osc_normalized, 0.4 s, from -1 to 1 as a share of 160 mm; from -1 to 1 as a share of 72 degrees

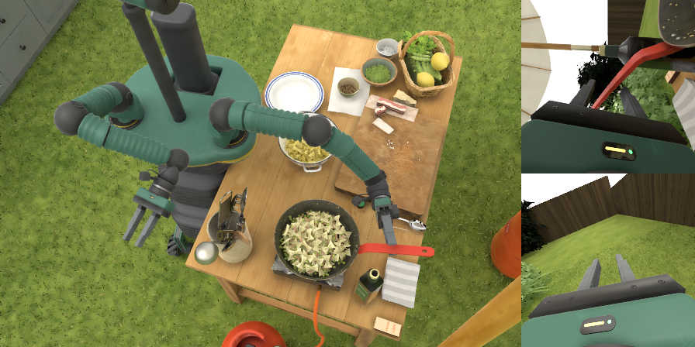R 532 62 374, 95 -25 -21, -27 -96 -11, 35. L 343 789 221, 94 30 17, 12 20 -97, 57. Base. Camera 848 629 1572, -44 -19 -88, -24 97 -9

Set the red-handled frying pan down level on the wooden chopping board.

[0.000, 0.000, 0.000, 0.000, 0.000, 0.000, 0.36, 0.029, -0.028, -0.014, -0.159, 0.018, -0.111, -0.10, 0.000, 0.000, 0.000]
